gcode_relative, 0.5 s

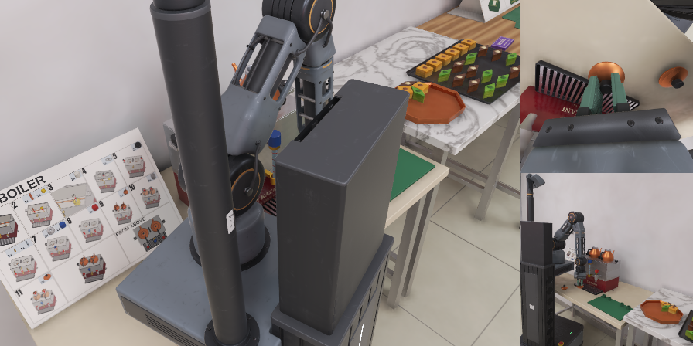R 13 -281 816, 0 0 -100, -41 91 0, 18. Base. Camera -333 462 1604, 43 -64 -63, -85 -53 -5

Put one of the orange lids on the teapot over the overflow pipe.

G91 G1 X-0.1 Y-0.1 Z133.3 A0.0 B0.0 C0.0 S0.4
